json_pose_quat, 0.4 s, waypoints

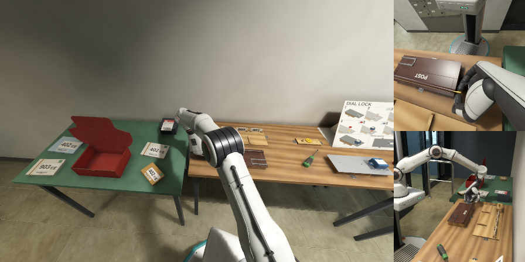R 600 298 18, 55 -46 -70, -83 -24 -50, 3, tips 24 48 154, 26 80 157, 10 64 89, -15 61 80, -31 59 72. Base. Camera 19 187 741, 67 25 -69, 35 -94 0
{"arm": {"position": [0.600, 0.298, 0.018], "rotation": [0.012, -0.684, 0.617, -0.389], "gripper": 0.003, "thumb": [0.024, 0.048, 0.154], "index": [0.026, 0.080, 0.157], "middle": [0.010, 0.064, 0.089], "ring": [-0.015, 0.061, 0.080], "little": [-0.031, 0.059, 0.072]}, "base": [0.000, 0.000, 0.000]}

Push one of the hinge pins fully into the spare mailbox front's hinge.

{"arm": {"position": [0.606, 0.317, 0.025], "gripper": 0.009, "thumb": [0.024, 0.045, 0.154], "index": [0.025, 0.088, 0.156], "middle": [0.010, 0.062, 0.098], "ring": [-0.015, 0.059, 0.085], "little": [-0.031, 0.058, 0.078]}}
